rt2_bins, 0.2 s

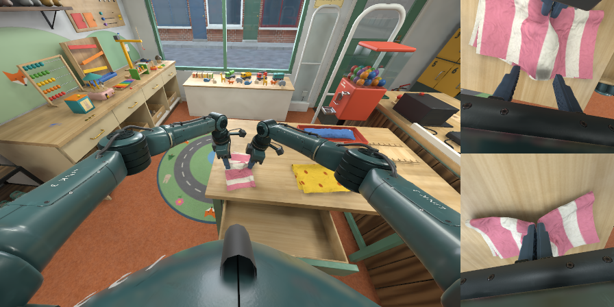R 584 -72 839, 1 21 -98, -100 4 0, 2. L 585 29 860, 0 -19 -98, -100 3 0, 54. Base. Head 2 44. Camera 111 3 1367, 72 3 -69, 4 -100 0

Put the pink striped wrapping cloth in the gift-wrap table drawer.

0 128 128 128 136 128 128 252 128 123 118 125 128 126 129 128 128 128 128 128
